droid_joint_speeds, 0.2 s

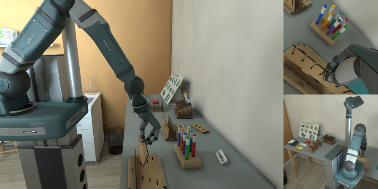R joints -96 34 116 13 0, -5 464 167, 4 -34 -94, -11 93 -35, 0, tips 15 40 125, 21 54 126, 4 55 125. Torso joints 748. Base. Camera 643 494 534, -97 -6 -26, -5 100 -2

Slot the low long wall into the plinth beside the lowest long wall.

[-0.08, 0.33, 0.11, -0.65, 0.18, 1.00, 0.000, 0.000, 0.000, 0.000, 0.000, 0.000, 0.000, 0.000, 0.000, 0.000, 0.000, 0.000, 0.00]
